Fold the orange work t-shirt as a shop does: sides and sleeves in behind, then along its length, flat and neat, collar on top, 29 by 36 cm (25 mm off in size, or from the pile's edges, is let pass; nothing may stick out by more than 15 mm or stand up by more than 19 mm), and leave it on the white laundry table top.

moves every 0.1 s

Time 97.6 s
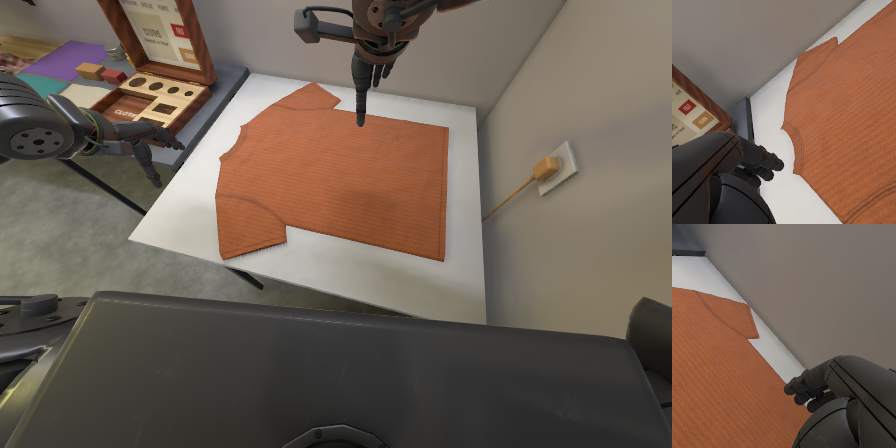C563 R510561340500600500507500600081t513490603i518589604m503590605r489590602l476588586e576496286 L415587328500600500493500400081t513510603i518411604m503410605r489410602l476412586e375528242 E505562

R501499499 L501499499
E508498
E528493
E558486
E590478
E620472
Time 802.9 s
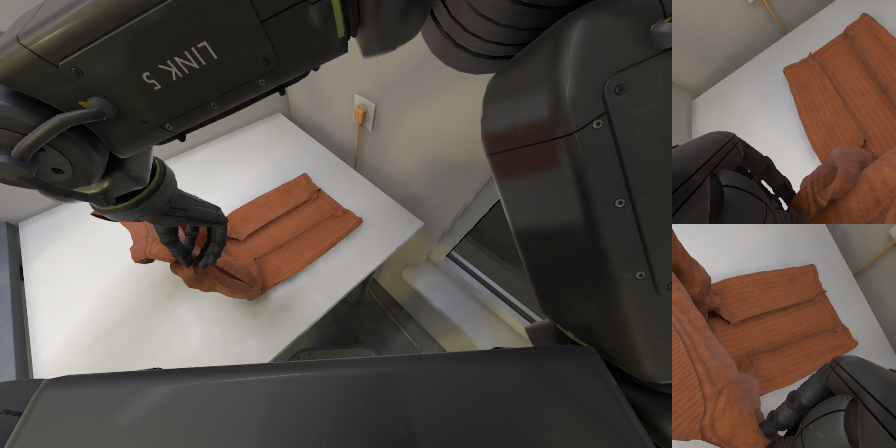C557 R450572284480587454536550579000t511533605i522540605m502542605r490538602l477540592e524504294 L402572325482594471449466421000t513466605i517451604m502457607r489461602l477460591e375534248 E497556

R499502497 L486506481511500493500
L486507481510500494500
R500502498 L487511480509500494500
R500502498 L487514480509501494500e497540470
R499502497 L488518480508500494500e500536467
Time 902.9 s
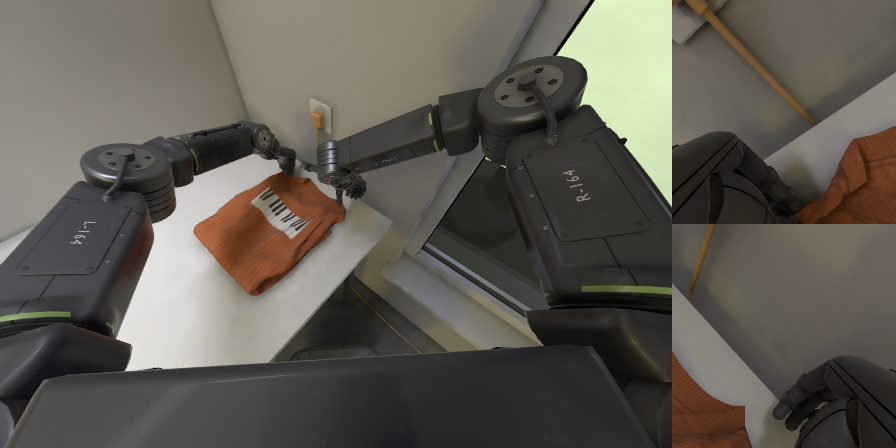C557 R505624355492599489555514583033t512516604i517562606m503562605r489562602l477563592e558541317 L460633390496600493452492413000t511471605i518458605m502458606r489461602l477460592e426562307 E497556

R497488487494500504500
R495490485495500504500
R494491484495500503500e501491498
R494494484495500503500e497489498
R495495486496500502500e496489498
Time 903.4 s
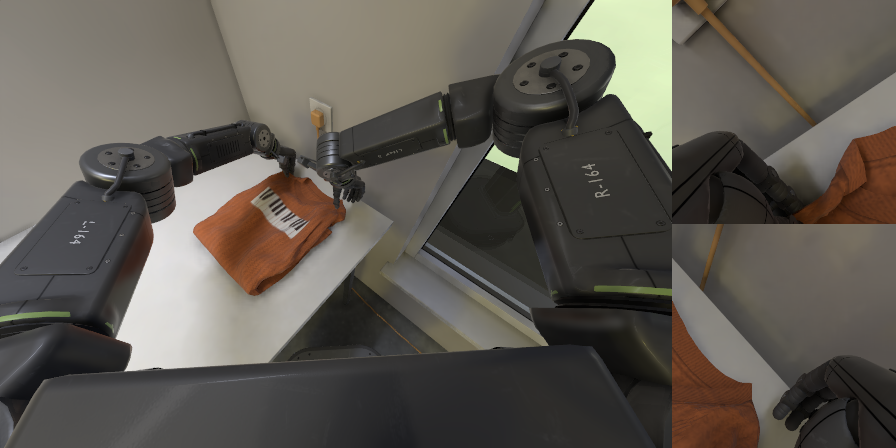C557 R503620349487597481554523581033t512516604i517562606m503562605r489562602l477563592e560537316 L460633390496600493452492413000t511471605i518458605m502458606r489461602l477460592e426562307 E497556

R497497490e497493499
R499498495499500501500
R500499498
hold
hold
R499499497501496500500
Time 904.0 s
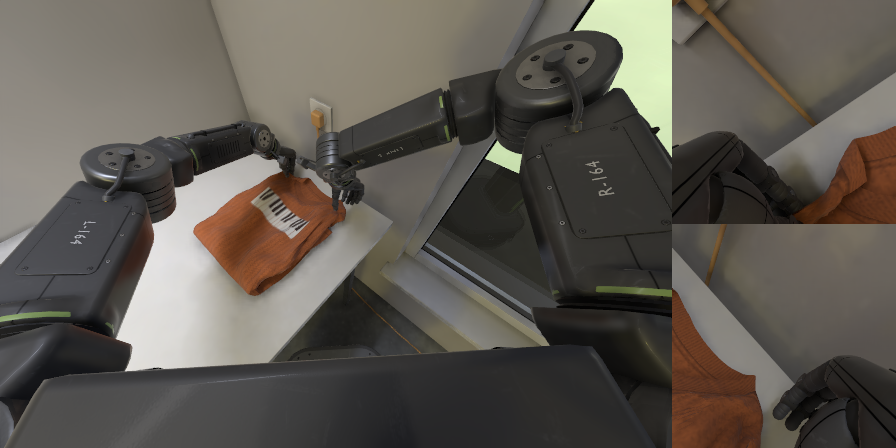C557 R502620347486597480553525581033t512516604i517562606m503562605r489562602l477563592e559535315 L460633390496600493452492413000t511471605i518458605m502458606r489461602l477460592e426562307 E497556

R498499496502492499500
R497500495504488499500
R497500494504485498500
R497500493505483498500
R497500493506481498500
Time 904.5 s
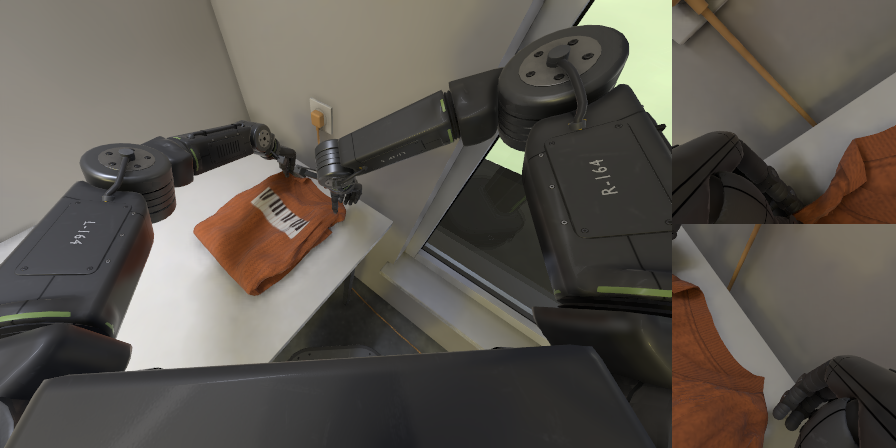C557 R501620346491598482539520590033t512516604i517562606m503562605r489562602l477563592e559534315 L460633390496600493452492413000t511471605i518458605m502458606r489461602l477460592e426562307 E497556

R496501493506480498500
R496502493506478498500
R497502493506478498500
R497502494507477498500
R498502495507479499500
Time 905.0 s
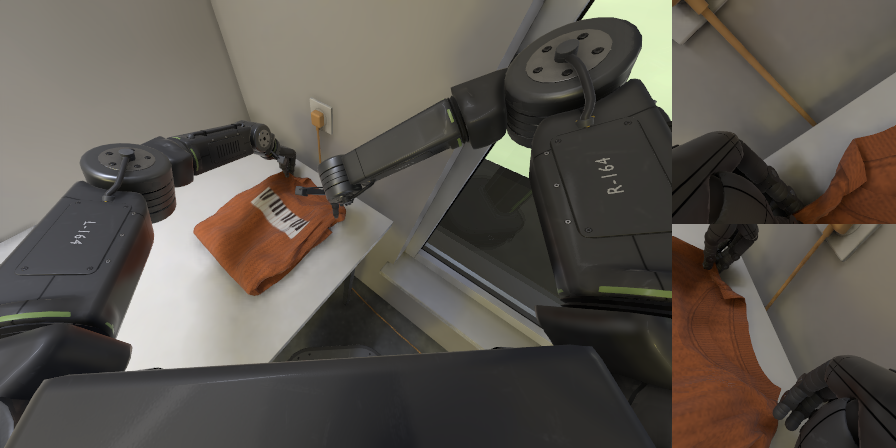C557 R500621343499600490509510599033t512516604i517562606m503562605r489562602l477563592e561532315 L460633390496600493452492413000t511471605i518458605m502458606r489461602l477460592e426562307 E497556

R498503495507481500500e509506500
R499505495506484501500e514513501
R499506495506485501500e514514501
R499506497506485501500
R499506497506486501500
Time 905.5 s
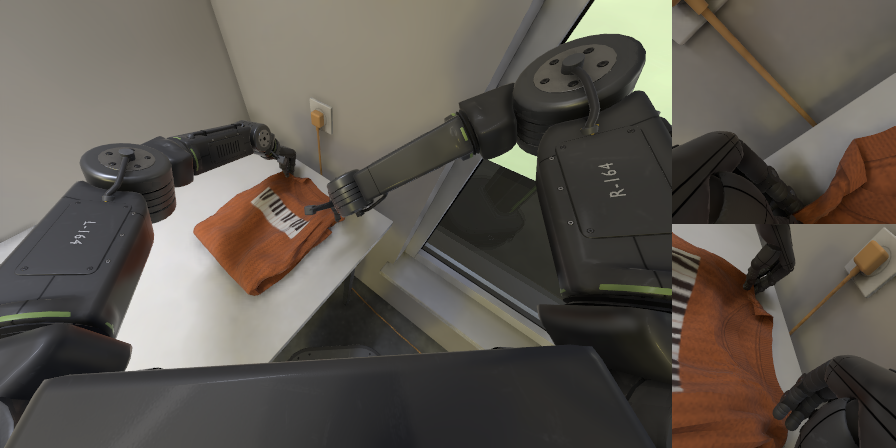C557 R499623342500600500483500599033t512516604i517562606m503562605r489562602l477563592e565536315 L460633390496600493452492413000t511471605i518458605m502458606r489461602l477460592e426562307 E497556

R499506497506487501500
R500506497505488501500e512513500
R500505498504489501500e512515500
R501504499503491501500e513515499
R500503499
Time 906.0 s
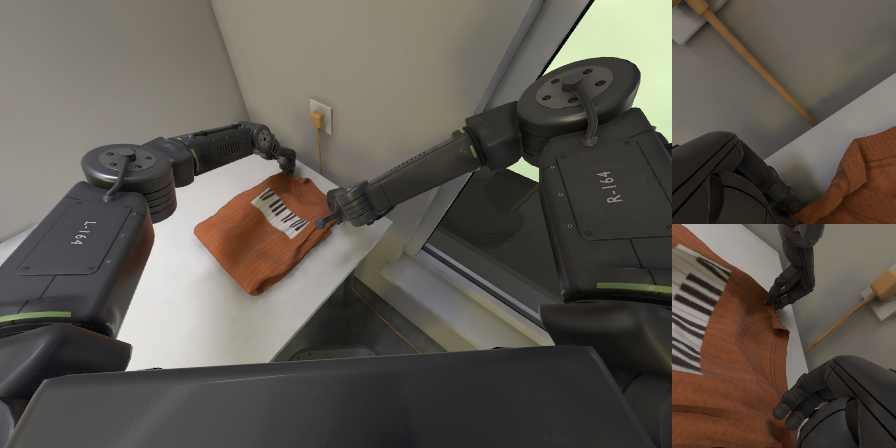C557 R499626342498600506466493594033t512516604i517562606m503562605r489562602l477563592e570541315 L460634390496600493452492413000t511471605i518458605m502458606r489461602l477460592e426562307 E497556

hold
hold
hold
hold
R501501499
R501504499501500500500
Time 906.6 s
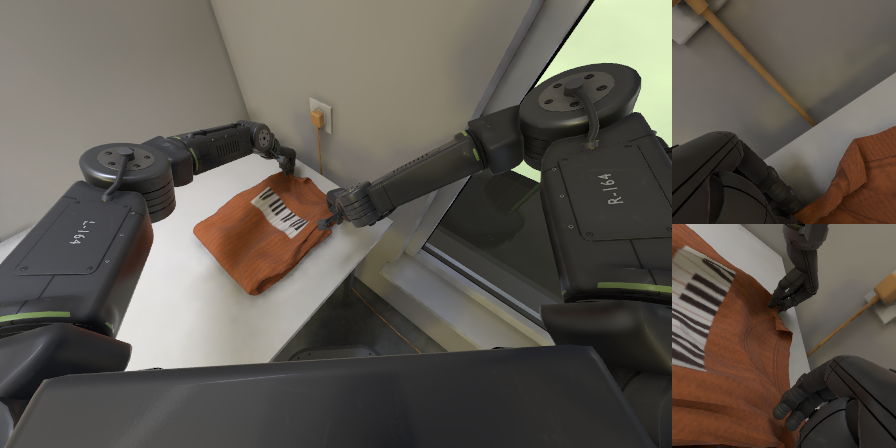C557 R499627342497600507464493593033t512516604i517562606m503562605r489562602l477563592e571541315 L460633390496600493452492413000t511471605i518458605m502458606r489461602l477460592e426562307 E497556

R500506499
R500508500501500501500
R500509500501500501500
R501509500
R501510499501500500500
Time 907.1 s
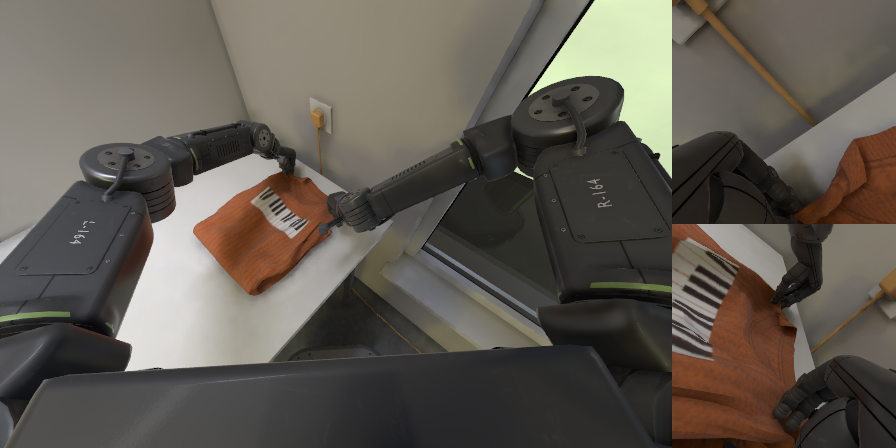C557 R499630342497600508464491593033t512516604i517562606m503562605r489562602l477563592e571545315 L460633390496600493452492413000t511471605i518458605m502458606r489461602l477460592e426562307 E497556

R500509499502500500500e504516500
R500508499e505517500 Le504501502
R500506500e506518500
R500503500e504510500
Re502506500
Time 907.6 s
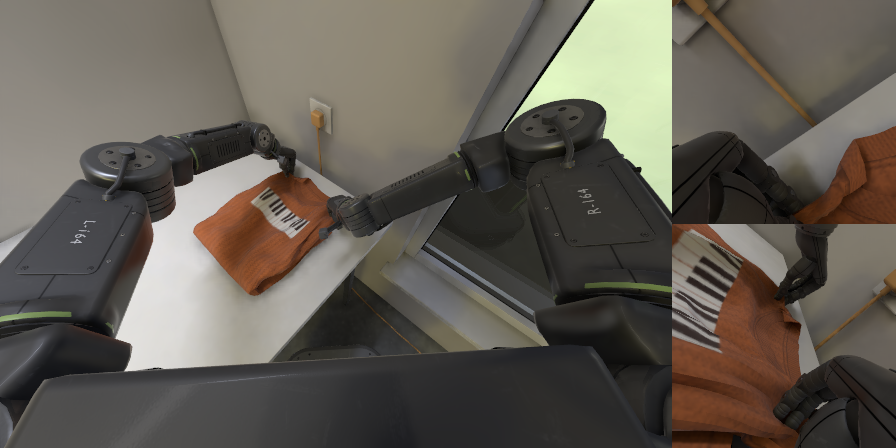C557 R499633342497599510464490593033t512516604i517562606m503562605r489562602l477563592e573551315 L460633390496600493452492413000t511471605i518458605m502458606r489461602l477460592e426562307 E497556

hold
L500499499
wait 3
R501500499
R500501499
hold
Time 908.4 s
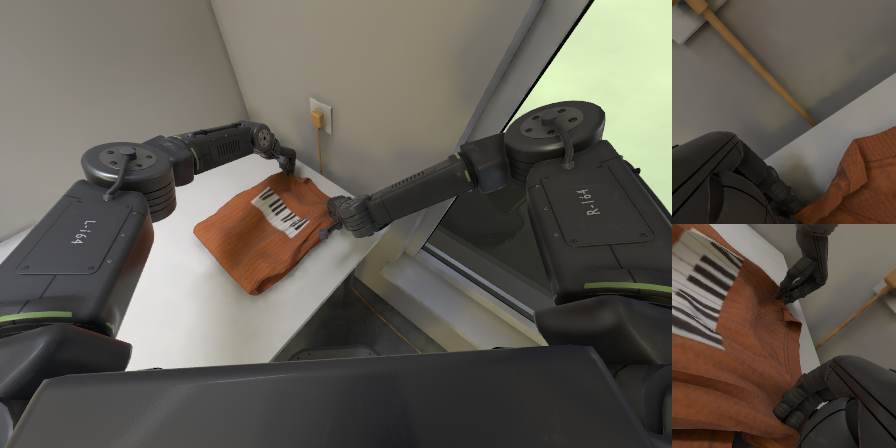C557 R499634342497599510464490593033t512516604i517562606m503562605r489562602l477563592e573551315 L460633390496600493452492413000t511471605i518458605m502458606r489461602l477460592e426562307 E497556

R500501499
R500501500
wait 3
R501500499
R501501499
hold
R500501499
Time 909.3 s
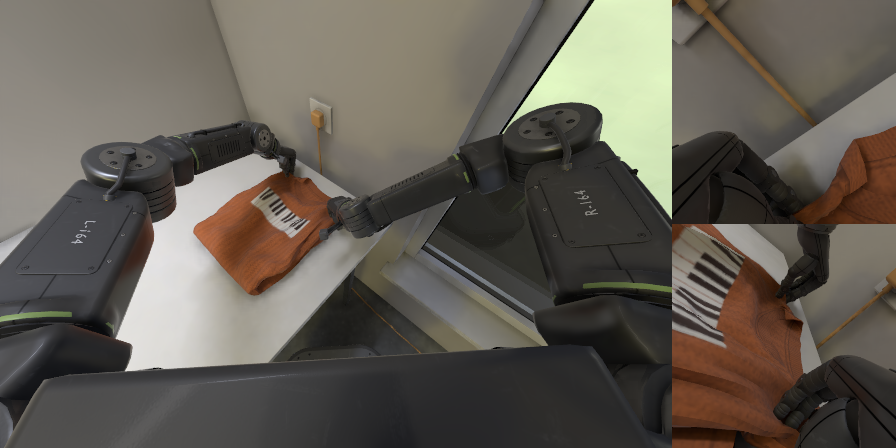C557 R499635342497599510464490593032t512517604i517562606m503562605r489562602l477563592e573552315 L460633390496600493452492413000t511471605i518458605m502458606r489461602l477460592e426562307 E497556

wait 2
Rt501505500i500494500m500495500r500496500l500496500
hold
Ri500494500m500495500r500496500l500495500
Rt500505500i500494500m500495500r500496500l500495500
Ri500494500m500495500r500496500l500495500
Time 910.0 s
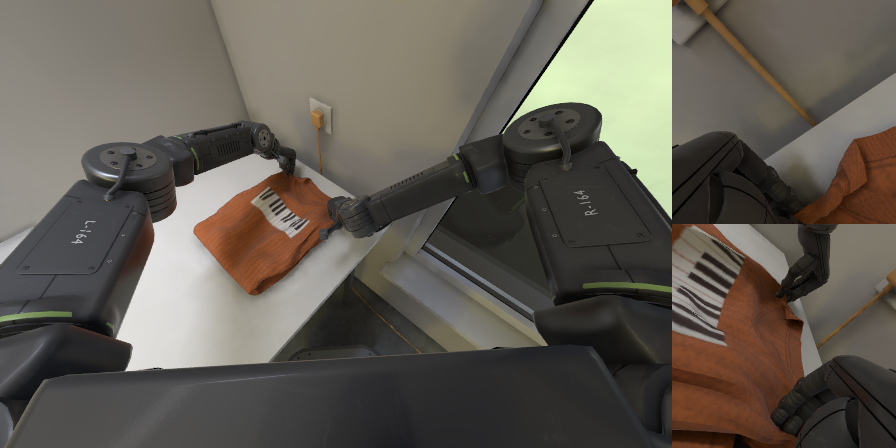C557 R499635342497599510464490593022t513520604i517555606m503556605r489557602l477558592e573552315 L460633390496600493452492413000t511471605i518458605m502458606r489461602l477460592e426562307 E497556

Rt500505500i500493500m500495500r500496500l500494500
Rt500505500i500493500m500495500r500496500l500494500
Rt500505500i500493499m500495500r500496500l500494500
Rt500505500i500492499m500495500r500496500l500494500
Rt500506500i500493499m500494500r500496500l500494500
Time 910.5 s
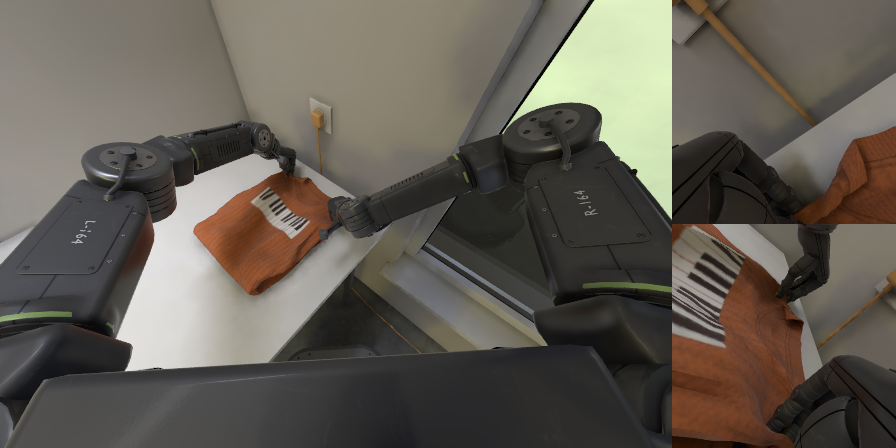C557 R499635342497599510464490593009t512526605i517545606m503548605r489551602l476549592e573552315 L460633390496600493452492413000t511471605i518458605m502458606r489461602l477460592e426562307 E497556

Rt500506500i500494499m500494500r500496500l501494500
Rt500507499i500494498m500494499r500496500l501494500
Rt500509499m500493499r500496500l501494500
Rt500508499r500496500
Rt501511497i499495498m501498499r500492500
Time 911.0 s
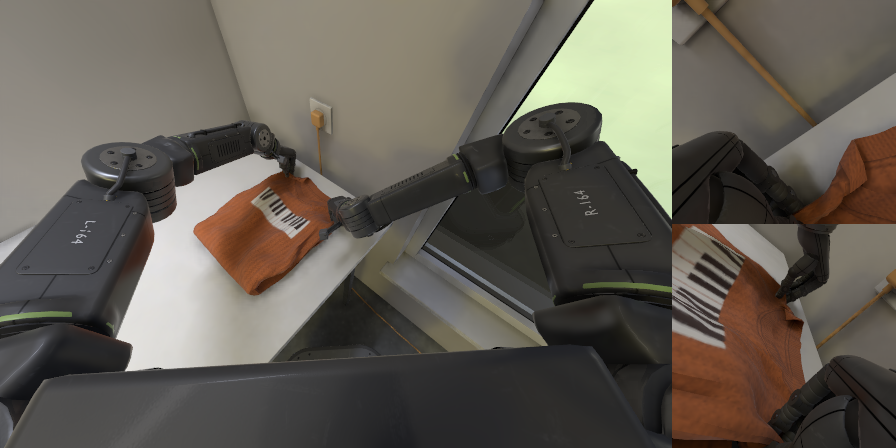C557 R499635342497599510464490593002t512527606i518542606m503542606r489545602l477540592e573552315 L460633390496600493452492413000t511471605i518458605m502458606r489461602l477460592e426562307 E497556

Rt502519493i499490496m501495497
Rt502524490i498487494m501494496
hold
R500501499t502523491
Ri495489495
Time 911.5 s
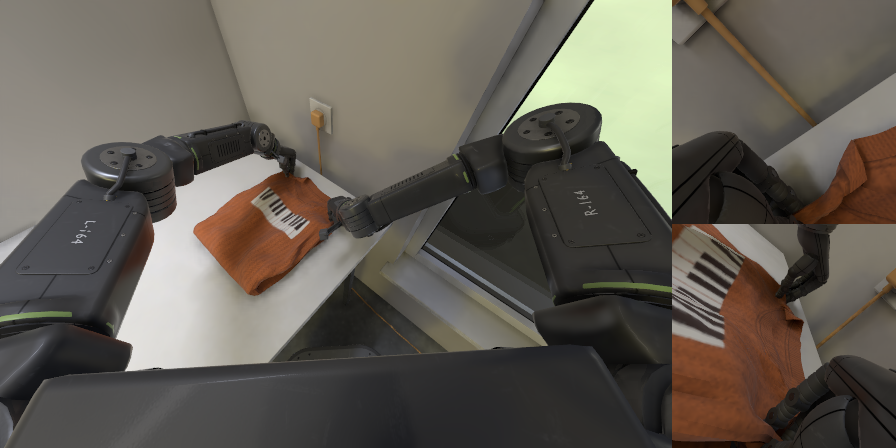C557 R499635343497599510464490593001t513529605i523541605m503543606r489538602l477539592e573552315 L460633390496600493452492413000t511471605i518458605m502458606r489461602l477460592e426562307 E497556

hold
hold
hold
hold
hold
R500502499
hold
R500501499
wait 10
R500498499499501500500
R500494499
R500489499497502500500
R500486498497503499500
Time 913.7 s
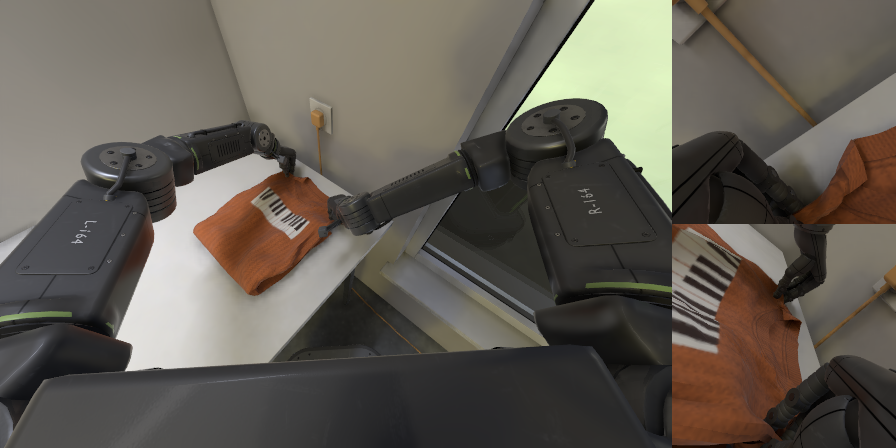C557 R499632342497600508466492594001t514529605i523541605m503543606r489538602l477539592e573551315 L460633390496600493452492413000t511471605i518458605m502458606r489461602l477460592e426562307 E497556

R500483498496504499500
R500482498496504499500
R501482499496504499500
R501483499496504499500
R500486499496503499500
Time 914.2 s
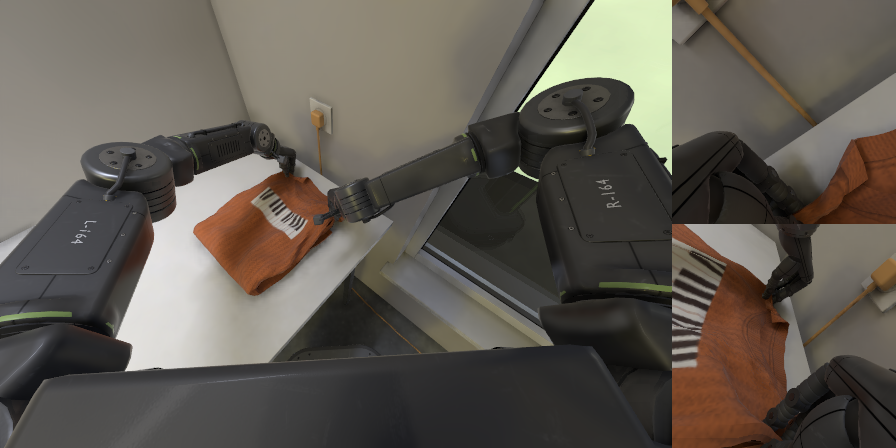C557 R499625342499600502471498596001t513529605i523541605m503543606r489538602l477539592e572545315 L460633390496600493452492413000t511471605i518458605m502458606r489461602l477460592e426562307 E497556

R500488499497503499500
R500492499
hold
hold
hold
R501498499 L500497498
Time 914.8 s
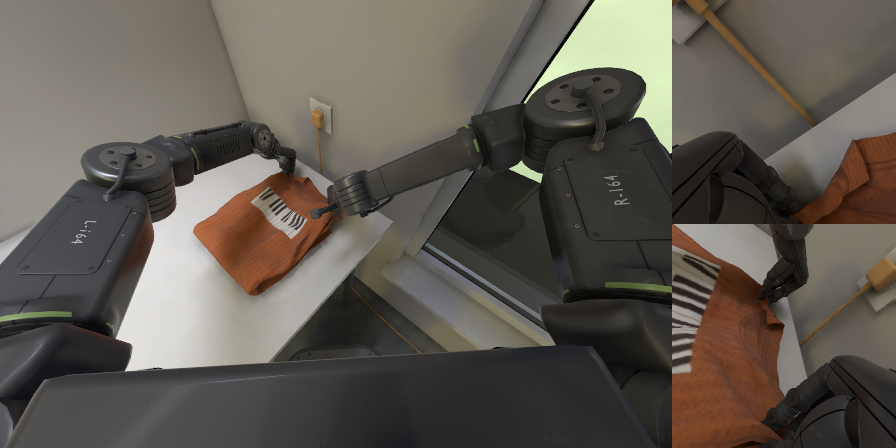C557 R499623342500600500473500596001t513529605i523541605m503543606r489538602l477539592e572542315 L460633390496600493452492413000t511471605i518458605m502458606r489461602l477460592e426562307 E497556

R501496499 L500494498
R501494499499501500500 L500491498
R501492498 L500490498
R502491498498502499500 L500489498499500501500
R502490498498502499500 L500488498
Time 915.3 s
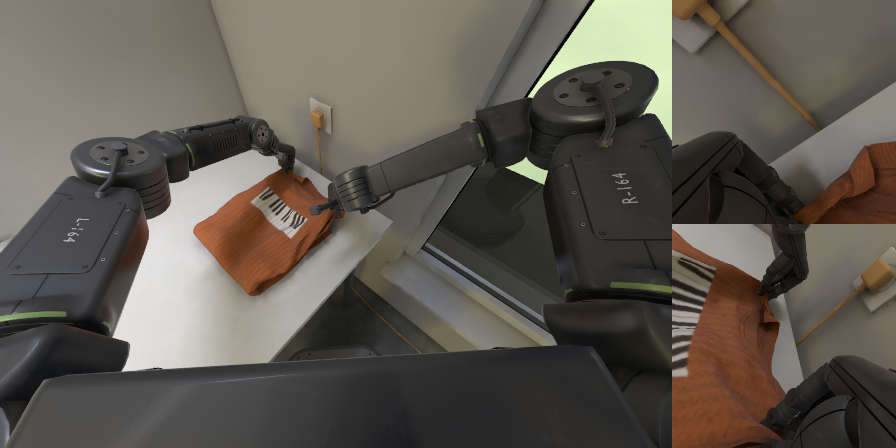C557 R500620342500600498475502597001t513529605i523541605m503543606r489538602l477539592e573541314 L460630390496600492452491413000t511471605i518458605m502458606r489461602l477460592e425560307 E497556

R502490499498502499500 L500487498
R501489499 L500486498
R502489498498502499500 L500486498499500501500
R502488498498502499500 L499485498
R502488499498502499500 L499484498
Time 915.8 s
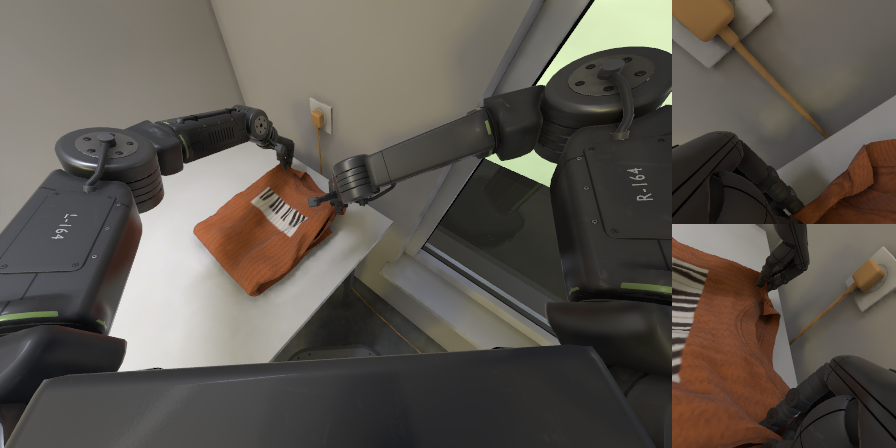C557 R500616341501600496478505597000t513529605i523541605m503543606r489538602l477539592e573537314 L460624389495599491452490413000t511471605i518458605m502458606r489461602l477460592e424556307 E497556

R502488499498502500500 L499485497
R501488499498502500500 L499485496499500500500
R501488499498502500500 L499485496
R501489499498502499500 L499486497
R502490499498502499500 L499487497
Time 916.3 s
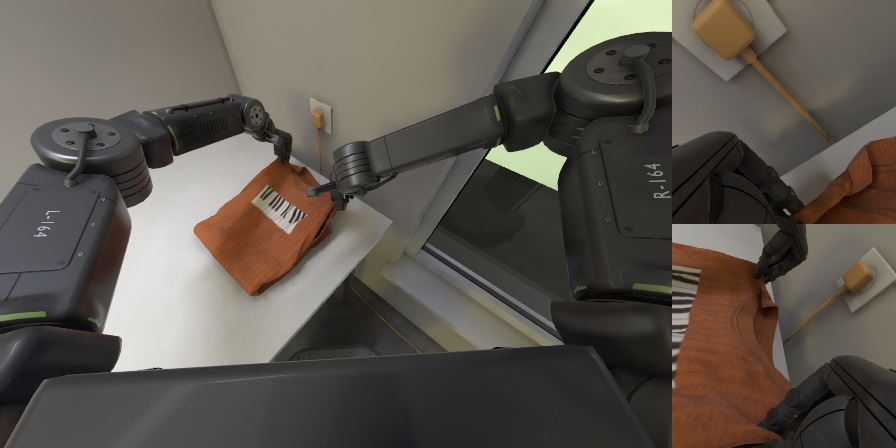C557 R501611341502600493481508598000t513529605i523541605m503543606r489538602l477539592e574534313 L459618389495599490452489413000t511471605i518458605m502458606r489461602l477460592e422553306 E497556

R502491499498502500500 L499488497499500501500
R502491499e502499499 L499489497e501492500
R501492499499501500500e498494499 L499490497
R501493499499501500500 L499492497
L499494497
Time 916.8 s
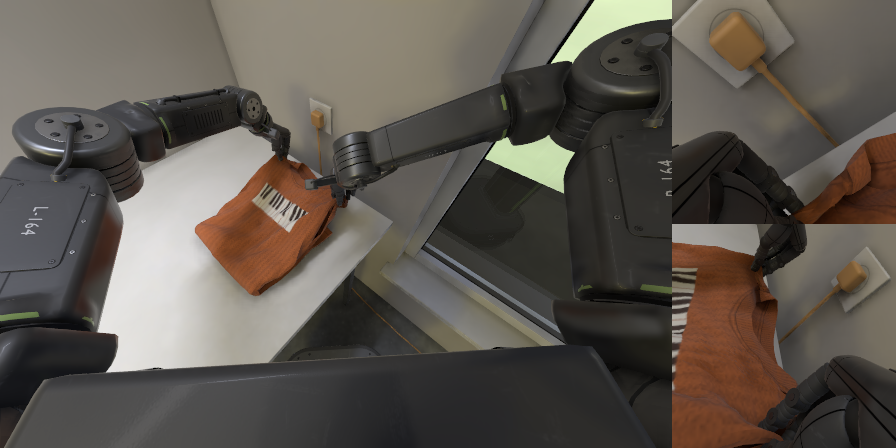C557 R501608341502600491483510598000t513529605i523541605m503543606r489538602l477539592e574532312 L458615388494599490452488413000t511471605i518458605m502458606r489461602l477460592e421549306 E497556

hold
hold
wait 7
R501502500 L501501499
R502504501501499500500 L501503500
R502507501502499500500 L502506501
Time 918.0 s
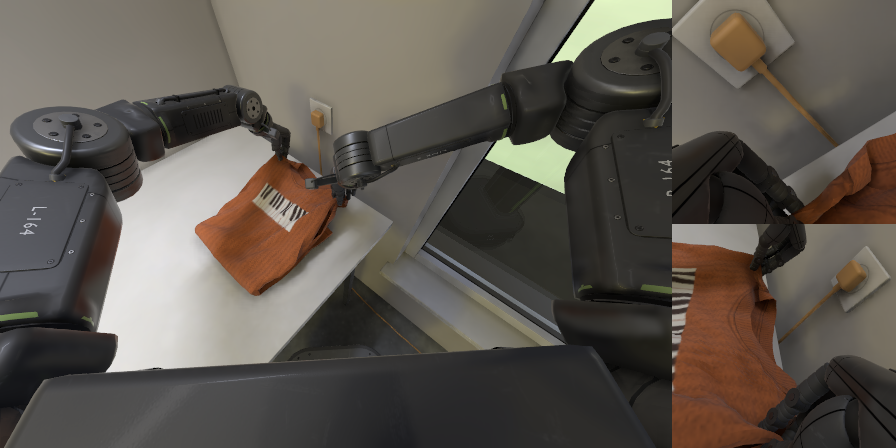C557 R501609342502600490483510598000t513529605i523541605m503543606r489538602l477539592e574532312 L459615388494599489452488413000t511471605i518458605m502458606r489461602l477460592e421549306 E497556

R503509502502498500500 L502507501501500500500
R503511502502498500500 L502508501
R503512502503498501500 L501508502
R503513502503498501500 L501509502
R503514502503498501500 L502510501501500499500
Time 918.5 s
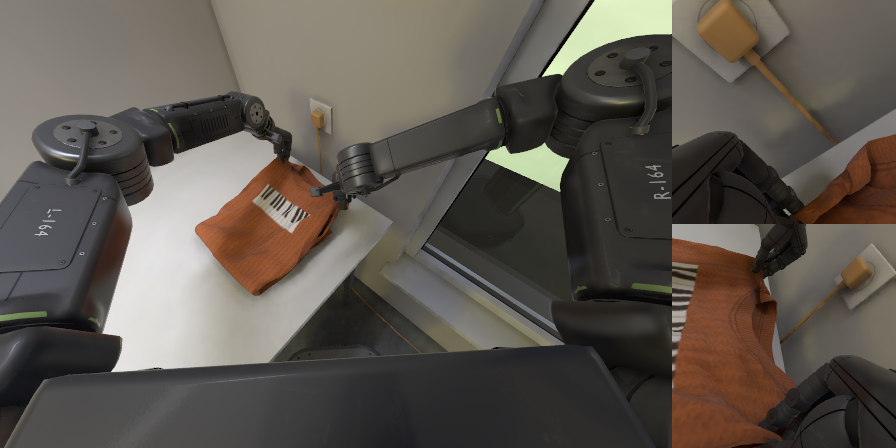C557 R502613343501600494480506598000t513529605i523541605m503543606r489538602l477539592e575535313 L459618389494599490452489413000t511471605i518458605m502458606r489461602l477460592e423552307 E497556

R502515501503498500500 L502511501
R502516501504497500500 L502511501
R501516500504497501500 L502512501
R501516500504497501500 L501511500501500500500
R501516499503497501500 L501512499
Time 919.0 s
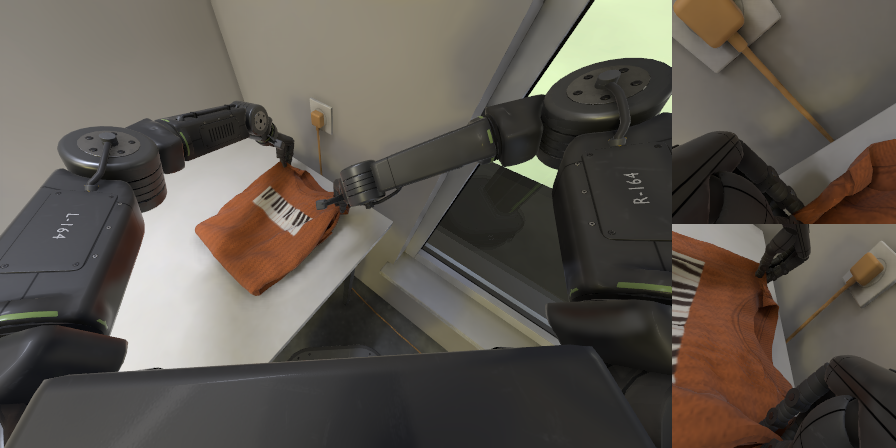C557 R503620344500600499476501597000t513529605i523541605m503543606r489538602l477539592e575540313 L460624390495599491452490413000t511471605i518458605m502458606r489461602l477460592e425556307 E497556

R501516499503497501500 L501512499501500500500
R500516498503497501500 L501511499
R500516498503498501500 L501511499501500499500
R500515499503498501500 L500511499
R499514499503498501500 L500510499
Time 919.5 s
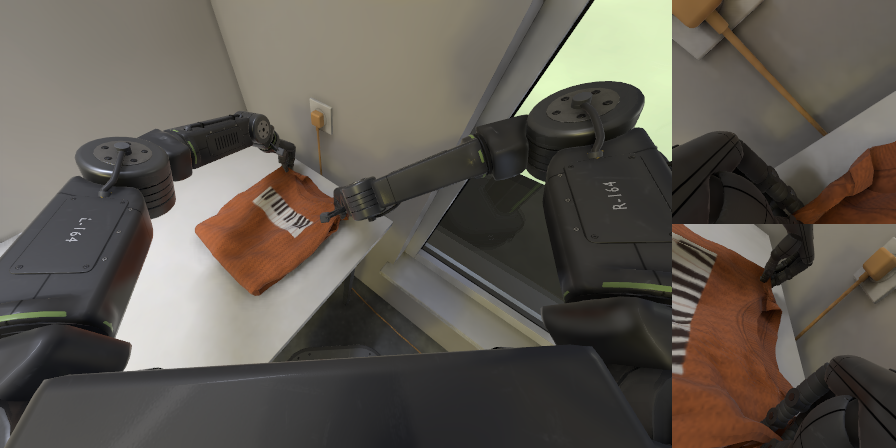C557 R503628344499600503473496596000t513529605i523541605m503543606r489538602l477539592e575546314 L460629391496600492452491413000t511471605i518458605m502458606r489461602l477460592e427560307 E497556

R499513499503497501500 L500509499501500500500
R499511498 L500508498
R500510499502498500500 L500507498
R500508499502499500500 L500506498
R500505499
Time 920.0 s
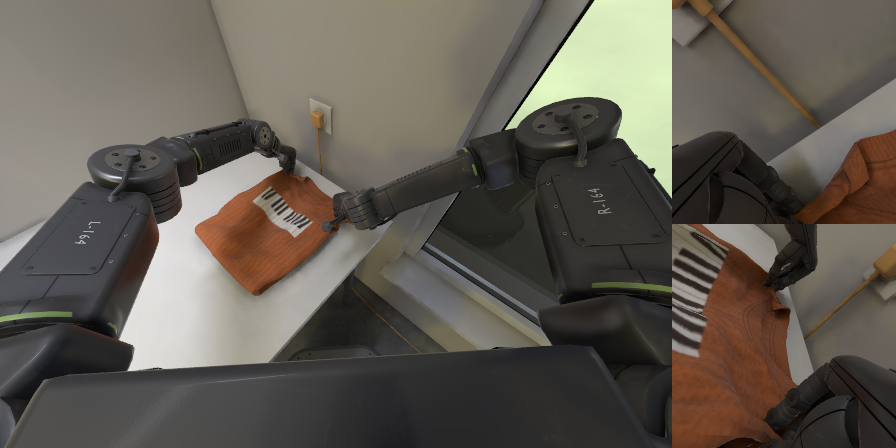C557 R502633344498600507469493595000t513529605i523541605m503543606r489538602l477539592e575550314 L460633391496600493452492413000t511471605i518458605m502458606r489461602l477460592e428563307 E497556

hold
hold
hold
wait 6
R500497499 L500497498
R500494499499500500500e498493500 L500495498e501501500
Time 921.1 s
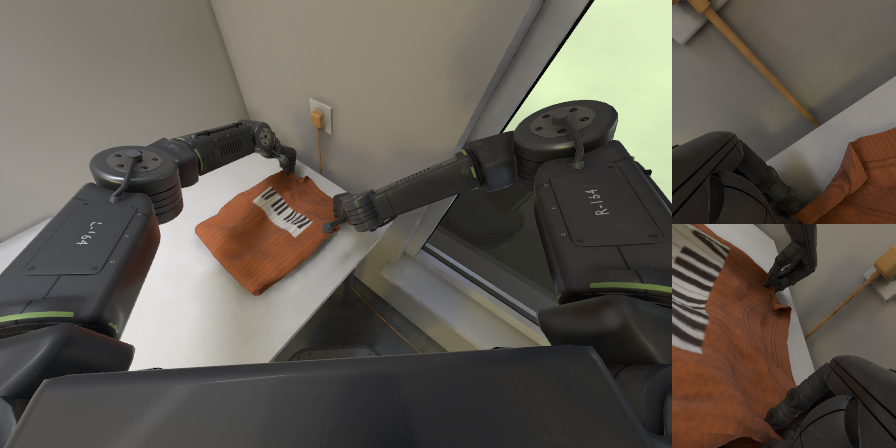C557 R502633344498600507469492595000t513529605i523541605m503543606r489538602l477539592e575551314 L460633391496600493452492413000t511471605i518458605m502458606r489461602l477460592e428563307 E497556

R500491500 L500493498e501495501
R499489500498501500500 L500493498
R499488500 L500492498
R499487499498501500500 L500491498
R498486499498501499500 L500490497
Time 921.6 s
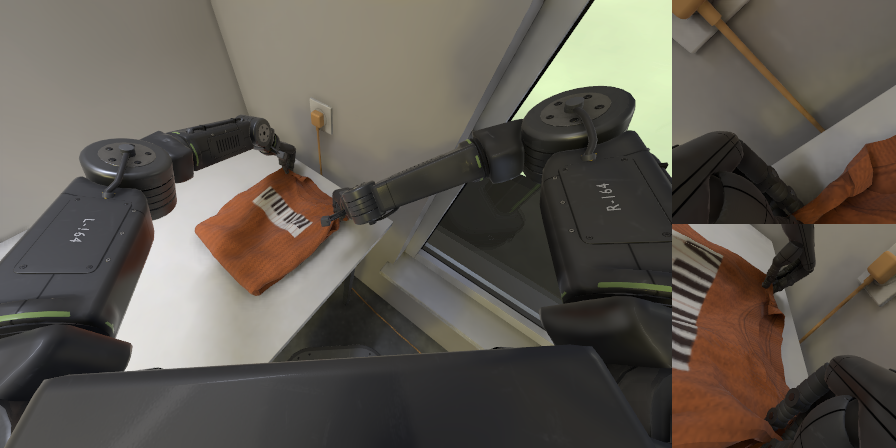C557 R502628344498600505470495595000t513529605i523541605m503543606r489538602l477539592e575547314 L460630391496600493452492413000t511471605i518458605m502458606r489461602l477460592e427561307 E497556

R498486499498501499500 L500490497499500500500
R497486499498501499500 L499490497
R497485500497502499500 L499490498
R497484500 L500490497
R496483500497502500500 L500490497
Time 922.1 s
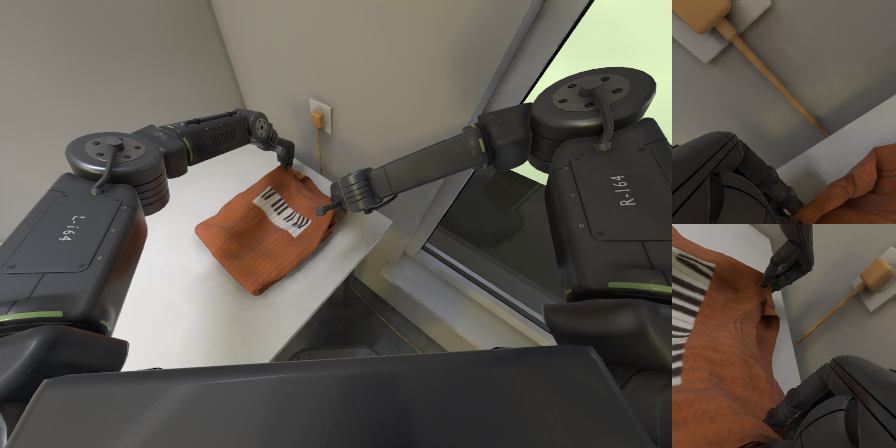C557 R501622344500600501473499596000t513529605i523541605m503543606r489538602l477539592e574542314 L460626390496600492452491413000t511471605i518458605m502458606r489461602l477460592e425558307 E497556

R495483500497502500500 L500490497
R494482500497502499500 L499490497500500501500
R492481500497502499500 L499490497
R491480500497502499500 L498490497
R490481500497502499500 L498491497
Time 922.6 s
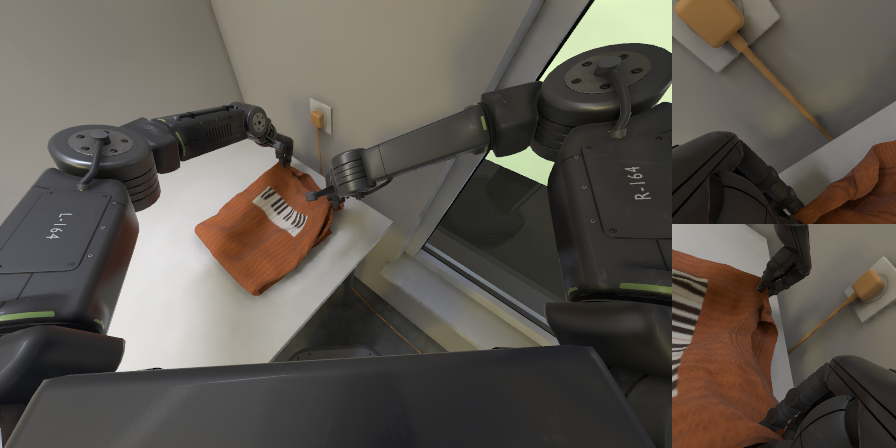C557 R498614345501600497476504597000t513529605i523541605m503543606r489538602l477539592e572537314 L459622390495600492452490413000t511471605i518458605m502458606r489461602l477460592e424555307 E497556

R491482500497502499500 L499491497
R492486500497502499500e490490500 L499493497
R494490500497501500500e492492500 L500495497
R498496500499500500500
R501502501501499501500 L501500499
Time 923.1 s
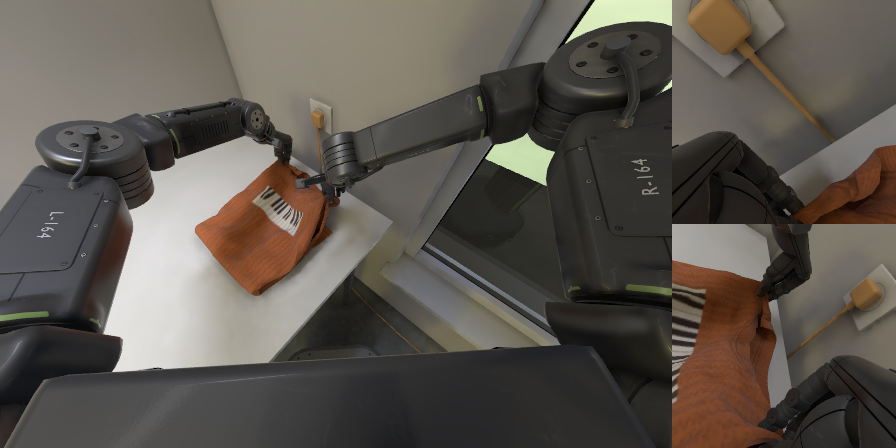C557 R495610345501600493477507597000t513529605i523541605m503543606r489538602l477539592e568533314 L459621389495600492452491413000t511471605i518458605m502458606r489461602l477460592e422554306 E497556

R504509502503499501500 L501503500
R505514503503498501500 L502505500
R506517504503498501500 L502507500
R506519504503498501500 L502507500
R506519503504498501500 L502508500
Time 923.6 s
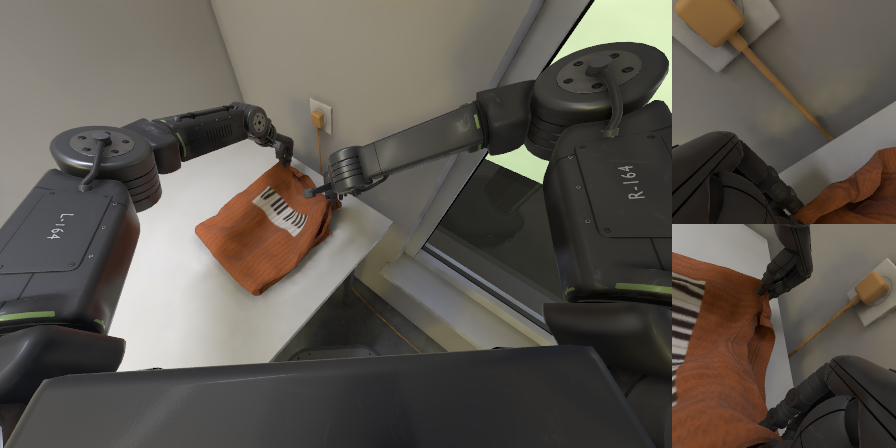C557 R497617347500600497475503597000t513529605i523541605m503543606r489538602l477539592e570537314 L460623390495600492452490413000t511471605i518458605m502458606r489461602l477460592e424556307 E497556

R505519501 L502508500
R504517499503498501500 L502508500
R503516498503498501500 L501507500
R503514497503498501500 L501507499
R503514497503498501500 L501508499501500499500
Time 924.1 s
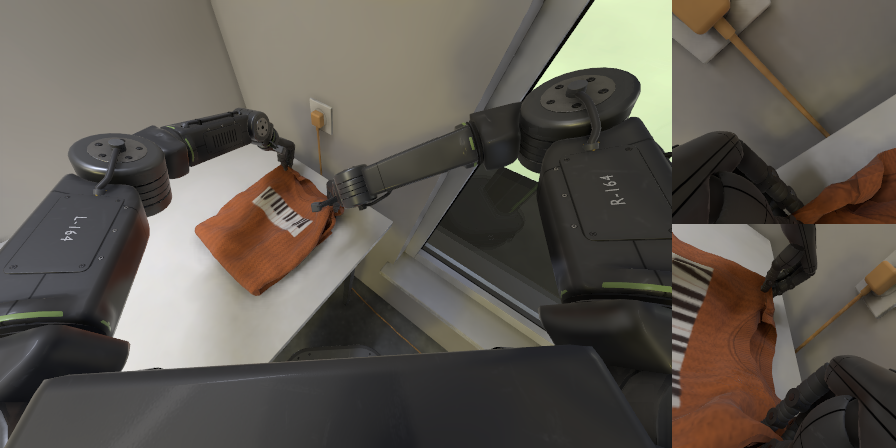C557 R498624347499600502472498596000t513529605i523541605m503543606r489538602l477539592e571542315 L460627390495600492452490413000t511471605i518458605m502458606r489461602l477460592e426559307 E497556

R503513497503498501500 L501508499
R503513497 L501508499
R502513497503499500500 L500507499
R502512497503499500500 L500507498501500500500
R502511497 L500507498
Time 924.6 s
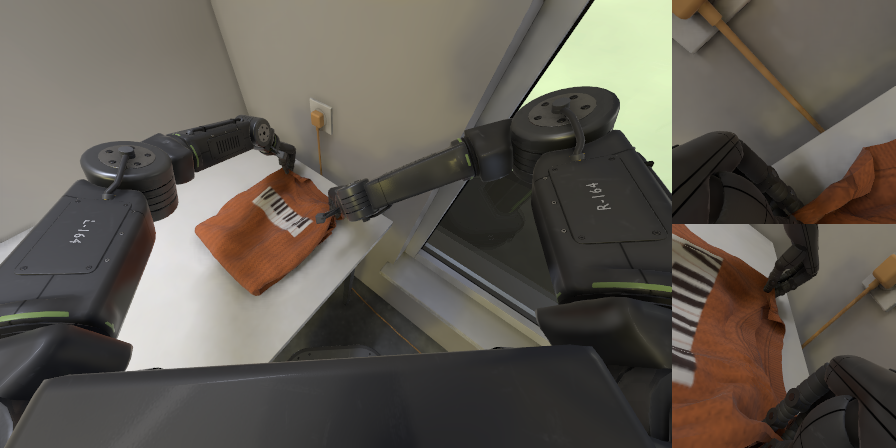C557 R499630346498600506470494595000t513529605i523541605m503543606r489538602l477539592e572547315 L460631391496600493452492413000t511471605i518458605m502458606r489461602l477460592e427561307 E497556

R502510497502499501500 L500506498
R502509497502499501500 L501506498
R502508498 L501505498
R502505498501499500500
R501502499
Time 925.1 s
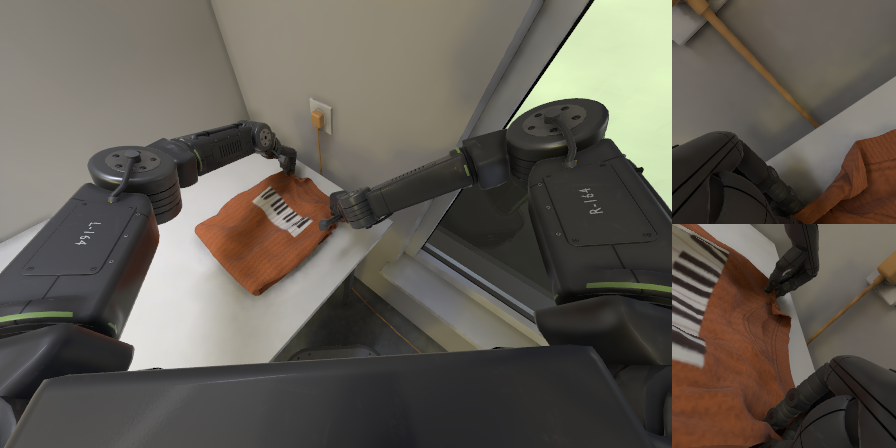C557 R500633346497600508469492595000t513529605i523541605m503543606r489538602l477539592e573551315 L460633391496600493452492413000t511471605i518458605m502458606r489461602l477460592e427563307 E497556

hold
hold
Ri494490496r500501500l499501500 L500499499t504477491
R499499500t501514495i495496498m501499498r499506501l498505501 L501499500t503486495i500503498m501500498r499494501l498494501
R499499501t500500498i497507500m501509499r499511501l498514501 L501499501t502501498i500490501m500488500r499485501l498484501
R499499502t500492499i498516500m501514499r500518501l499521500 L502499501501500499500t502511499i500483501m500483499r499480500l499481500
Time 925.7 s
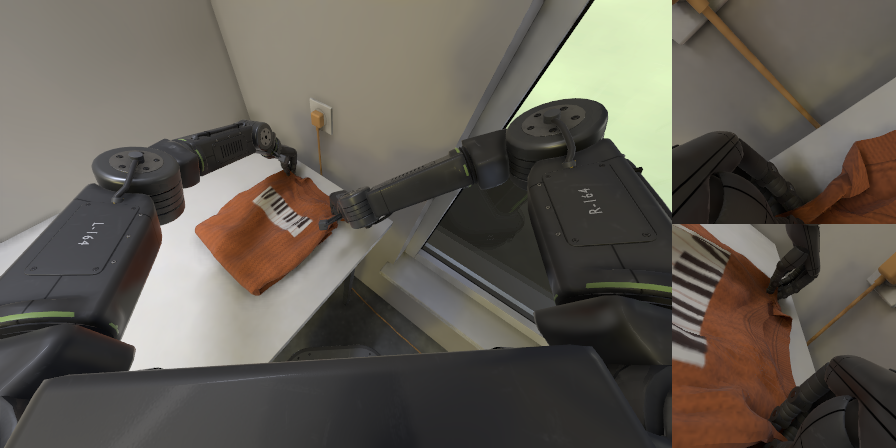C557 R500633346497600508469492595004t512530604i519545606m503548605r489545603l475548593e573551315 L460633391496600493452492413004t512469604i518453606m502452606r489452603l475451593e428564307 E497556

R499498502501500500500t500489500i499517500m500514500r500513500l501516499 L502499502t502514500i500482500m501484500l501486499
R499498502t500490500i498513499r501508499 L503499502i500488499r501490499
R499498502t500496500i499505499m500504500r501505499 L503499502501500500500t500505500i500495499m501496500l501495499
R500498502501500501500i500501500 L502499502t500501500i500499500
R500498502i500499501m500499500 L502499501
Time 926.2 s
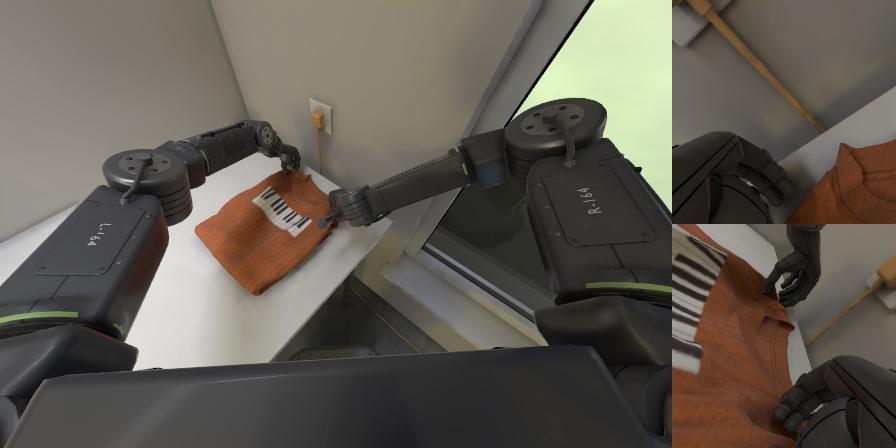C557 R499633348497600509469491594027t513520604i518560605m503559605r490558602l476560592e572551315 L461634393497600494452493413031t513482604i518439605m503439605r489439602l477438592e430565307 E497556

R500498502 L502499501
R499499502501500500500i500499500 L502499501501499500500
R499499501
R499499500
hold
hold
